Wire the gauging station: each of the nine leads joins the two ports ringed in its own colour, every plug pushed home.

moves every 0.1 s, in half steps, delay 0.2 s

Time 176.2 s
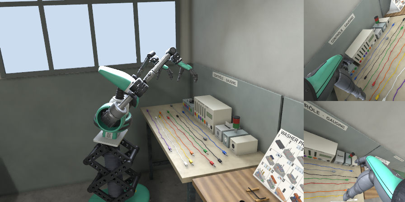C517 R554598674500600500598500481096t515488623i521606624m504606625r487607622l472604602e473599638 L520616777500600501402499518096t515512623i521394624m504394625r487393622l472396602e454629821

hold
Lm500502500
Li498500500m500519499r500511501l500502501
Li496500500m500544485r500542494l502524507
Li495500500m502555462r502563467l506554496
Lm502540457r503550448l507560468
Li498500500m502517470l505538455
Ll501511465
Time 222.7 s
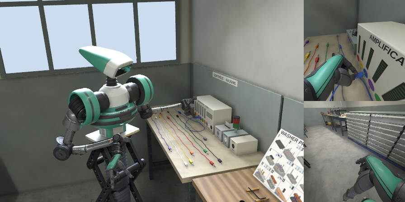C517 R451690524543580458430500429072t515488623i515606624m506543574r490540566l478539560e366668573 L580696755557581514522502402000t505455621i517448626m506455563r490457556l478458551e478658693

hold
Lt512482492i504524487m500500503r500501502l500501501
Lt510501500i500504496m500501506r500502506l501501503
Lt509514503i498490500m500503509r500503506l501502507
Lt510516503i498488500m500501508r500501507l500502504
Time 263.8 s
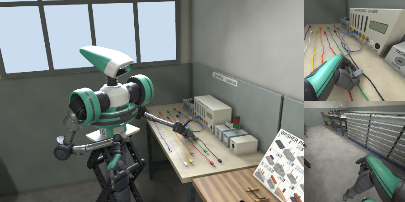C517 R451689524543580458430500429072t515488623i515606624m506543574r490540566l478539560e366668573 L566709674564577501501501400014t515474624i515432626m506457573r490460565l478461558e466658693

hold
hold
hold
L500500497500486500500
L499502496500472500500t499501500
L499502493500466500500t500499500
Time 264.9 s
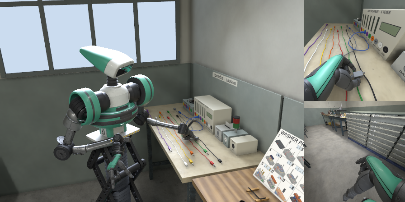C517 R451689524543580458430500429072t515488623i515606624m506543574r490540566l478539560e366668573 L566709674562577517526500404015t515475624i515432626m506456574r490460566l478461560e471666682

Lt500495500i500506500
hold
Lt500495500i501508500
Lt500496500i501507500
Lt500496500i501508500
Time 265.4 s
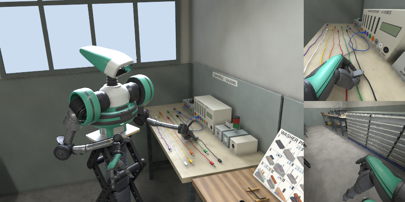C517 R451689524543580458430500429072t515488623i515606624m506543574r490540566l478539560e366668573 L566709674562577517526501403008t515470624i515437626m506456574r490460566l478461560e471666682

Lt500496499i501507498
Lt500487496i502515495m500500498r500500498l501500498
Lt501480494i503521492m500500497r500500497
Lt500486496i502514495m500500497r500500497l501499497
Lt500488497i502512496m500500497r500500497
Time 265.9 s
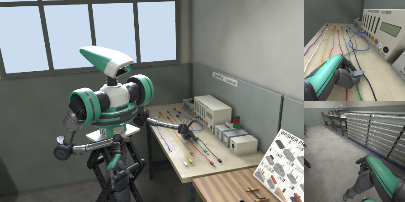C517 R451689524543580458430500429072t515488623i515606624m506543574r490540566l478539560e366668573 L566709674562577517526501403005t515469625i516441626m506456573r490460565l479461559e471666682

Lm500500497r500500497l501500498
Lm500500497r500500497l500500498
Lm500500497r500500497l500500498
hold
L500498500m500500497r500499497l500499498
L500484500e492506488
L500468500m500500497l500499498e485510479
L500450500492500497500
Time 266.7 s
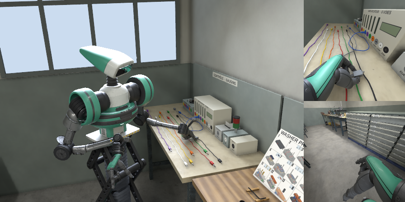C517 R451689524543580458430500429072t515488623i515606624m506543574r490540566l478539560e366668573 L566709674562577517526501403006t515469625i516441626m506456566r490459558l478459553e470666681

L501440502482500494500m500499498r500499499l500499499
L503450503474500494500e488492513
L505466503467500492500e488492513
L511476501464500492500r499499499e484496503
L514482501464500492500e485500495
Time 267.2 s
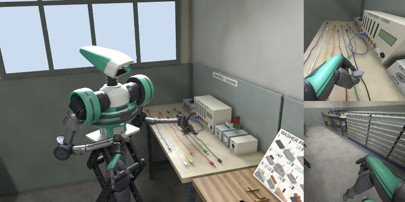C517 R451690524543580458430500429072t515488623i515606624m506543574r490540566l478539560e366668573 L567697674564576506526486404006t515469625i516441626m506455563r490458557l478458551e466666681

L516484500464502492500e490496501
L517488498464502492500t501487497i502513496e491498502
L518488500462500490500t501488497i502512496e493502495
L520490499462500490500t501486496i502514495e494506490
L519490497464500492500t502484496i503516495
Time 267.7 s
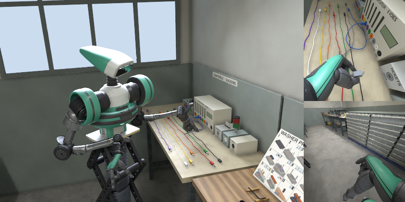C517 R451689524543580458430500429072t515488623i515606624m506543574r490540566l478539560e366668573 L571692673570569481523454414006t515469625i516441626m506455563r490458556l478458551e464666680

L519490497465500490500t501486496i502514495m500500499
L520494499465500490500t501488497i502512496
L520496499462502490500i502513496
L521494497462502490500i502512496r500499500
L521496497464500492500e506506492
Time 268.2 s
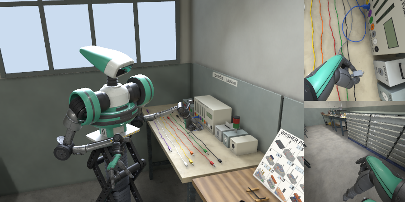C517 R451689524543580458430500429072t515488623i515606624m506543574r490540566l478539560e366668573 L576690671575554461519427434006t514469625i516441626m506455563r490458556l478458551e464668676

L521500497464500492500
L521502497464500492500
L521504497464500492500
L523506499464502492500
L524510500462502490500
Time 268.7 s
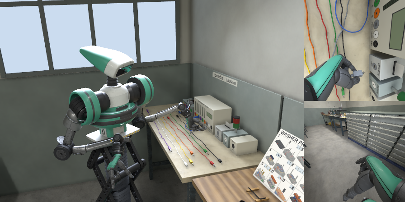C517 R451689524543580458430500429072t515488623i515606624m506543574r490540566l478539560e366668573 L582689670578533446512408462006t514469625i516441626m506455563r490457556l478458551e467670673

L524512500464500489500
L530520501465500490500
L537530503468500493500
L541538504480500496500
L539542506493500498500
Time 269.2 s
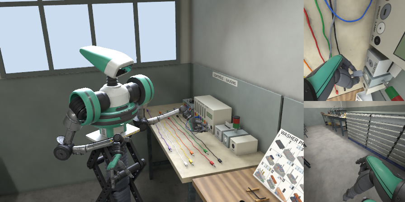C517 R451689524543580458430500429072t515488623i515606624m506543574r490540566l478539560e366668573 L589692670579508439504400493006t514469625i516441626m506455563r490457556l478458551e473672669

L531536505t501486496i502514495
L520526504t502484495i503516494
L508514501t502486496i503514495
L503504500t502488497i502512496
hold
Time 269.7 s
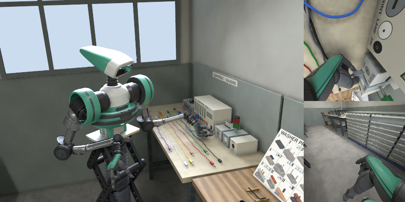C517 R451689524543580458430500429072t515488623i515606624m506543574r490540566l478539560e366668573 L597701671579503438503400499006t514469625i516441626m506455563r490457556l478458551e480673669

hold
L507496499500490500500
L513496500500482500500
L514496498500484500500
L510498499500492500500
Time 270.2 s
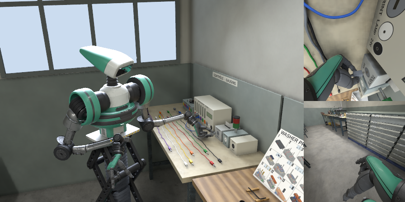C517 R451689524543580458430500429072t515488623i515606624m506543574r490540566l478539560e366668573 L598700671581503442503400499006t514469625i516441626m506455562r490457556l478458551e480673667

L507500499500496500500
L506502500
L503502500
L502502499
L502504499
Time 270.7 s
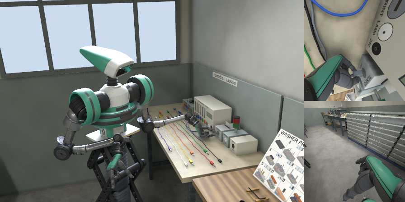C517 R451689524543580458430500429072t515488623i515606624m506543574r490540566l478539560e366668573 L601700671585503447503400499006t514469625i516441626m506455562r490457556l478458551e481673666

hold
L502502499500502500500
L502498496
L502498496500504500500
L503498497500504500500
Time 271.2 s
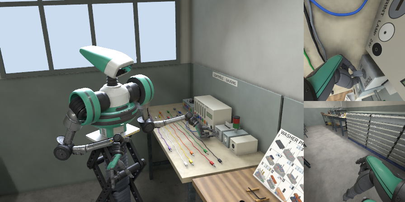C517 R451689524543580458430500429072t515488623i515606624m506543574r490540566l478539560e366668573 L601701671584503446503400499006t514469625i516441626m506455562r490457556l478458551e481673666

L503498500500506500500
L503498503500508500500
L502498506500512500500
L505498506500512500500i502513496
Lt502485496i502515495
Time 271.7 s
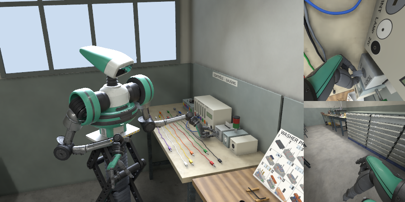C517 R451689524543580458430500429072t515488623i515606624m506543574r490540566l478539560e366668573 L601701671581503442503400499006t514469625i516441626m506455562r490457556l478458551e483673668

Lt503483495i503517494
Lt503482494i503519493
Lt504480493i504521492
L503498503t504475491i505526489m500500501
L502498506t506464483i507537480
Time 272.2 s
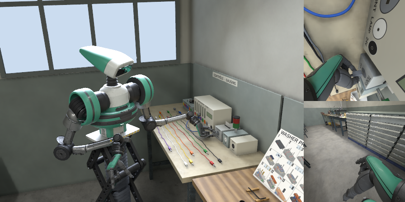C517 R451689524543580458430500429072t515488623i515606624m506543574r490540566l478539560e366668573 L601701671579503438503400499005t513468625i515441626m506455562r490457556l478458551e484672670

L502494509t507460480i507541476
L504494507498500501500i509541475
L507494505496500501500t508460479
Lm500500499
hold
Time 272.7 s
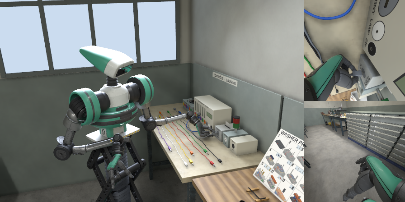C517 R451689524543580458430500429072t515488623i515606624m506543574r490540566l478539560e366668573 L601700672579503438504400499003t511466624i516441626m506455563r490457556l478458551e485672670

hold
hold
hold
L505498503497500503500t512464483i507540478l500500499
L510496505494500505500t511471488i506533484m500500499r500500499
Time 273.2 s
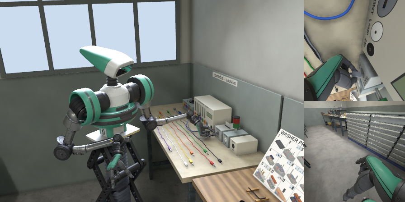C517 R451689524543580458430500429072t515488623i515606624m506543574r490540566l478539560e366668573 L602700672579503438504400501002t507465623i516441626m507455562r490457556l478458551e486672670

Lt511479494i504525490r500499498
Lt513475491i504528487r500500499
L503498500t515471489i506531485
Lt516467486i507534482m500500501
L503498500t516466485i507536480
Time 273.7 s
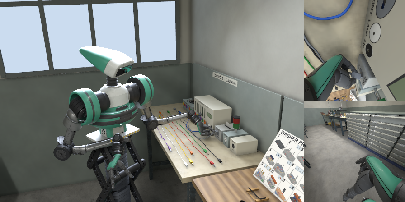C517 R451689524543580458430500429072t515488623i515606624m506543574r490540566l478539560e366668573 L603700673578503438506400504001t502465623i516443626m507455562r490457555l478458550e487671671

L497500500t516469488i506531484
L492500499t516475492i504525488
L486500496t515483496i502517493m500500499
L486500496t515490499i501509497r500499499
L486500496t512490499i501508498r500499500
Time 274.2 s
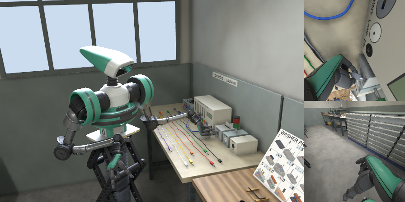C517 R451689524543580458430500429072t515488623i515606624m506543574r490540566l478539560e366668573 L602699673579503438506400504001t502466623i517444626m507455562r490457555l478458550e487671671

L487500498i502511497m500500501r500500501l501500501
L490500498498500501500i502512497m500500502r500501502
Lm500501503r500501502l501501502
Li501511496r500501502
Lm500501502
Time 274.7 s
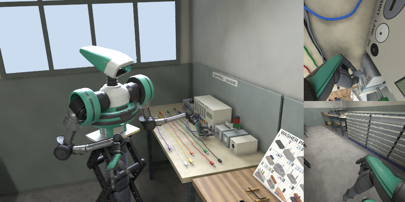C517 R451689524543580458430500429072t515488623i515606624m506543574r490540566l478539560e366668573 L599699672579503438507400504006t512469625i516441627m507455563r490457556l478458551e483672670

Lt503487497i501512496l500500501
Lt503486497i502514496
Lm500499499r500500499l500500499
Lt503486496m500499498
Lr500499498
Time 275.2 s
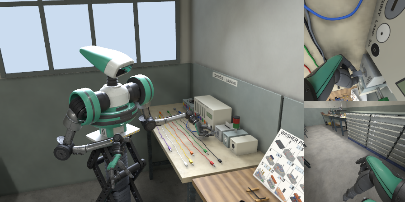C517 R451689524543580458430500429072t515488623i515606624m506543574r490540566l478539560e366668573 L599700672579503438507400504005t512469625i515441627m507456565r490458558l478459553e484672670

hold
hold
L487496498
L474490494503500500500
L458488491511500501500
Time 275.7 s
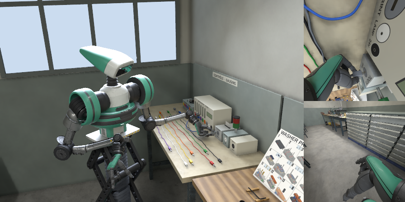C517 R451689524543580458430500429072t515488623i515606624m506543574r490540566l478539560e366668573 L599699672579503438507400504005t512469625i515441627m507455564r490457556l478459551e483672670

L452486491521502500500e447498506
L459488493528504502500
L474490494534506502500
L482492494537506503500
L483494496538506504500
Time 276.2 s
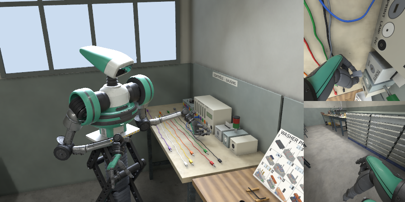C517 R451689524543580458430500429072t515488623i515606624m506543574r490540566l478539560e366668573 L589697670578513438508401488005t512469625i515441627m507455564r490457556l478459551e472671672

L483494496537504503500e480486525
L483494496537504503500e482486528
L483494496537504503500e486488520
L485494495536506505500
L485496495536506505500
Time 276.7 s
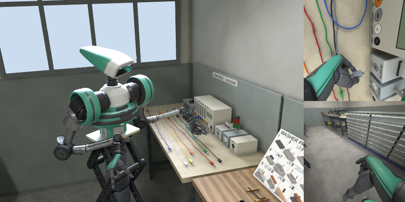C517 R451690524543580458430500429072t515488623i515606624m506543574r490540566l478539560e366668573 L584696669574536443509411456005t513469625i515441627m507455564r490457556l478459551e467669677

L485498495537504503500
L485496495537504503500
L483496493537504503500
L483496493537504503500
L483498493537504503500
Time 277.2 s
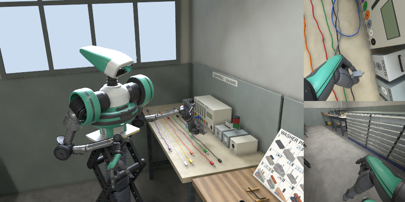C517 R451689524543580458430500429072t515488623i515606624m506543574r490540566l478539560e366668573 L580696668571555455508430429005t513469625i515441627m507455564r490457556l478459551e465667679

L485500495538506504500
L485500495538506504500e503492516
L485502495537504503500e505492515
L485504492537504503500e506494510
L485508492537504503500e509496508
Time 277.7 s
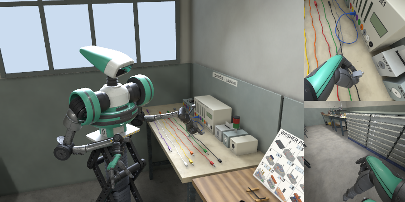C517 R451690524543580458430500429072t515488623i515606624m506543574r490540566l478539560e366668573 L576696667567569473506458409005t513469625i515441627m507455564r490457556l478459551e465665682

L486510493537504503500
L488516495535504504500
L489522494535504504500
L492536494528504502500
L493544495517502501500e507500499
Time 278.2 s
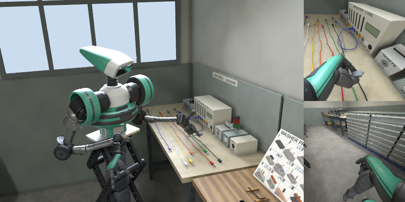C517 R451689524543580458430500429072t515488623i515606624m506543574r490540566l478539560e366668573 L572699667565576494503490401005t513469625i515441627m507455564r490457556l478459551e467665683

L496540498507502502500
L498528501
L500516500500500500500
hold
hold
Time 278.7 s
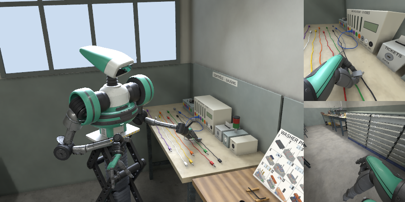C517 R451689524543580458430500429072t515488623i515606624m506543574r490540566l478539560e366667573 L571708666564577501501501400005t513469625i515441627m507455564r490457556l478459551e468665683

hold
Lt501493499i501508498
Lt499500500i500501500
Lt500501500i500499500
Lt500502500i500499500
